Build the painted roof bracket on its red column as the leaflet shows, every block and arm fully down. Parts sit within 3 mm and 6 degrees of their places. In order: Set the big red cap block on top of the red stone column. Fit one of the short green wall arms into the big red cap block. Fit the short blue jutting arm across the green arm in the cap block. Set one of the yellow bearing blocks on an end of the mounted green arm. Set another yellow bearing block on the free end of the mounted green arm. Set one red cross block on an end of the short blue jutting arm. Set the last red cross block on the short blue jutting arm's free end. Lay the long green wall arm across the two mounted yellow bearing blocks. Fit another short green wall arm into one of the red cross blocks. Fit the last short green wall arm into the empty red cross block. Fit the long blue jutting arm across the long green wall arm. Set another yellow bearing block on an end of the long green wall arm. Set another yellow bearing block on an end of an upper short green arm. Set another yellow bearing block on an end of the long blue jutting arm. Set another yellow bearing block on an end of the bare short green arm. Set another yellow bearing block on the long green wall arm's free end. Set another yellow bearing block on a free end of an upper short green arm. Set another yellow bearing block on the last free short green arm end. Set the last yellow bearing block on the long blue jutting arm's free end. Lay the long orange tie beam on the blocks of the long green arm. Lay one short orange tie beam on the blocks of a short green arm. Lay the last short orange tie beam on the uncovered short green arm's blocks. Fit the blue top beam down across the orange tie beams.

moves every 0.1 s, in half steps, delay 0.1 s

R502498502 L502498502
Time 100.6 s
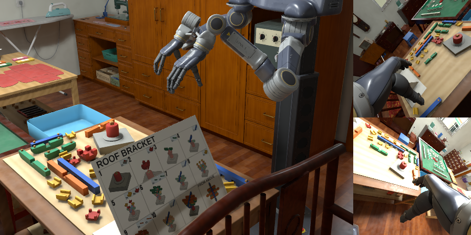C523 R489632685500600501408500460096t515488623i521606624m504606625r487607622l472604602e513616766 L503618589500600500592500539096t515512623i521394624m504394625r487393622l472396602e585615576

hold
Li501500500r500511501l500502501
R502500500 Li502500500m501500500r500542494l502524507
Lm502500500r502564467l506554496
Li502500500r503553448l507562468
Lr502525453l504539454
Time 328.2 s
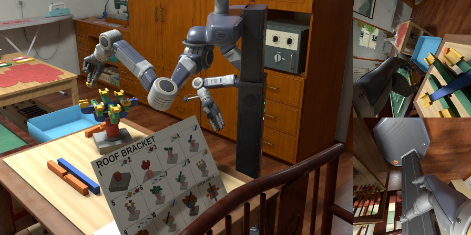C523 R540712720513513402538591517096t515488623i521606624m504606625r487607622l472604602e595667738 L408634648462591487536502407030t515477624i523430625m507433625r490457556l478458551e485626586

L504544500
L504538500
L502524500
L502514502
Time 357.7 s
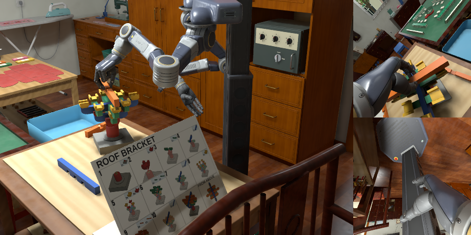C523 R517695729546513412530591529096t515488623i521606624m504606625r487607622l472604602e563650765 L423636646500600499593501536015t515468624i523439625m506439625r490458556l478458551e487605591

L502508500496500500500
L502510500
L502514502
L502514502
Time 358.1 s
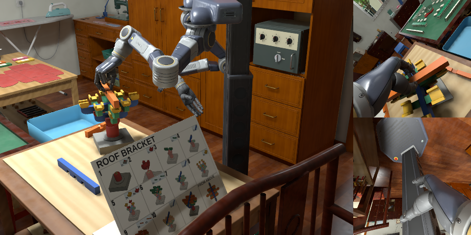C523 R517695729546513412530591529096t515488623i521606624m504606625r487607622l472604602e563650765 L423638646500600497593501536015t515468624i523439625m506439625r490458556l478458551e487606591

L502510502
L502506502
hold
L502500500
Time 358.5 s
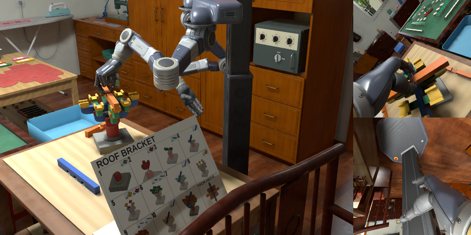C523 R517695729546513412530591529096t515488623i521606624m504606625r487607622l472604602e563650765 L423641646500600497593501536015t515468624i523439625m506439625r490458556l478458551e487607591

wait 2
L502498502
Lt501482494i499509497m500508497r500499500
Lt500494498i500503499m500503499
Lt500501500i500499500m500499500r500501500
Lt500502500i500498500m500498500r500501500
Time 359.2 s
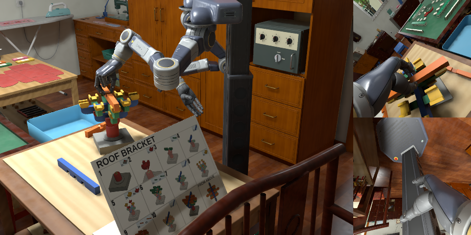C523 R517695729546513412530591529096t515488623i521606624m504606625r487607622l472604602e563650765 L423641646500600497593501536017t515469624i524438625m506438625r490458556l478458551e488607591

Lt500503500i500497500m500497500
Lt500504500i500496500m500496500
Lt500504500i500495500m500495500r500501502l501502504
Lr500501506l500501503
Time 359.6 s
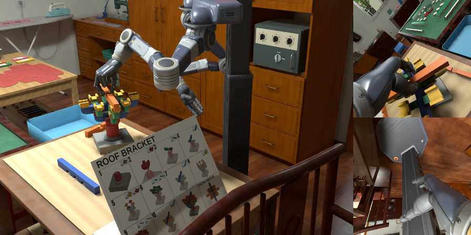C523 R517695729546513412530591529096t515488623i521606624m504606625r487607622l472604602e563650765 L423641646500600497593501536025t514473624i524434625m506433625r490459556l478459551e487607591

Lr500501505l501502506
Ll500501503
Lr500499504l500500503
L502492502l500500502
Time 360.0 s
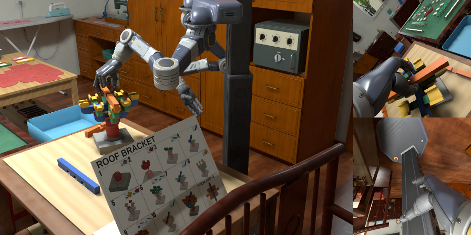C523 R517695729546513412530591529096t515488623i521606624m504606625r487607622l472604602e563650765 L423641646500600497593501536028t514475624i524431625m506431625r490460562l478460557e487607591

L502484502
L502470506498504500500r500500502
L503456514496510498500l501500501
L506450524492518497500e476460504
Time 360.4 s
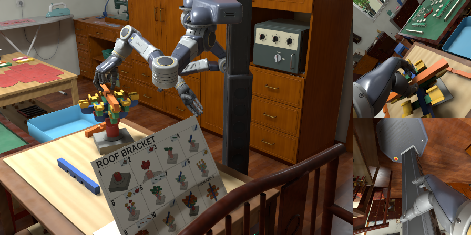C523 R517695729546513412530591529096t515488623i521606624m504606625r487607622l472604602e563650765 L423635647500600496594501533029t514475624i524431625m506431625r490459565l478460558e485604591

L506450534490526497500r500501501e472456508
L505460546486536497500l500501501e467462516
L506474558482544497500e463470521
L509490568478554499500e464474525
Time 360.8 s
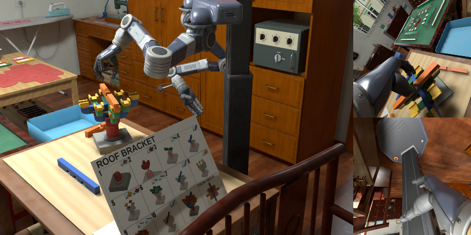C523 R517695729546513412530591529096t515488623i521606624m504606625r487607622l472604602e563650765 L424627656500599485600501507029t514475624i524431625m506431625r490460566l479461560e478595595

L511504577476564502500e464482529
L514522585474568506500e466490526
L516540587473570510500e466500528
L516562583475570512500e472514528
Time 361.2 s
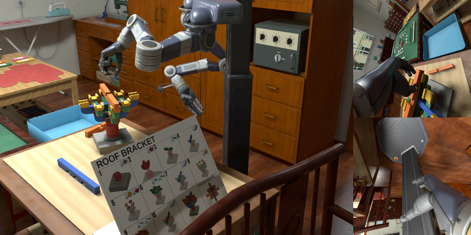C523 R517695729546513412530591529096t515488623i521606624m504606625r487607622l472604602e563650765 L426631673484594468591501458029t514475624i524431625m506431625r490460566l479461560e470592601

L515580579479566513500e478526524
L515590567483558515500e485538519
L514596557487550515500e491546515
L513598545491540513500e497550512
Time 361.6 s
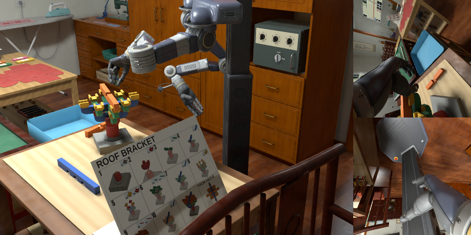C523 R517695729546513412530591529096t515488623i521606624m504606625r487607622l472604602e563650765 L427650688460586467563500422029t514475624i524431625m506431625r490460566l479461560e466599606

L508596536495532510500e503550510
L506596524496522506500e507552508
L505594514498512504500e511556507
L504584506500506502500e514552505
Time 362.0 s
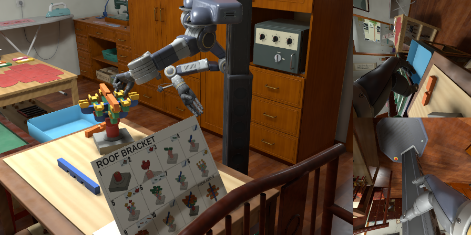C523 R517695729546513412530591529096t515488623i521606624m504606625r487607622l472604602e563650765 L428668694451582471549499413029t514475624i524431625m506431625r490460566l479461560e466608608

L502568502e514542503
L502546500e512530501
L502526500e508518501
L502512498e504506500
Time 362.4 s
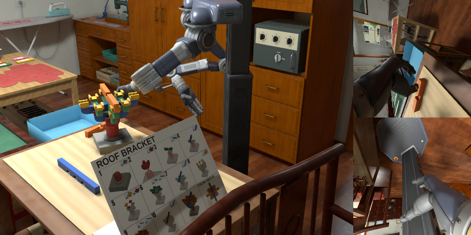C523 R517695729546513412530591529096t515488623i521606624m504606625r487607622l472604602e563650765 L428681695450582472547499412029t514475624i524431625m506431625r490460566l479461560e468617610

hold
hold
hold
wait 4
B501497504
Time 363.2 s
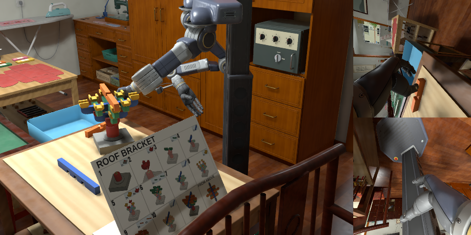C523 R517695729546513412530591529096t515488623i521606624m504606625r487607622l472604602e563650765 L428682694450582472548500412029t514475624i524431625m506431625r490460566l479461560e469618610

B505490515
B512479530
L498500504 B518469545
B523461556
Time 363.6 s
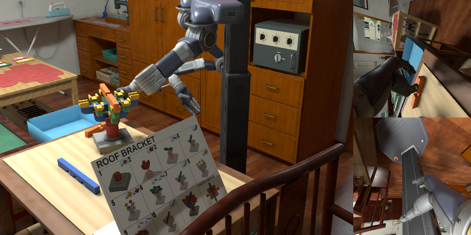C523 R511695734553513416527591532096t515488623i521606624m504606625r487607622l472604602e553650774 L425682692452582469555500416029t514475624i524431625m506431625r490460566l479461560e472618612

B526456564
B528453568
B527454569
B526457565
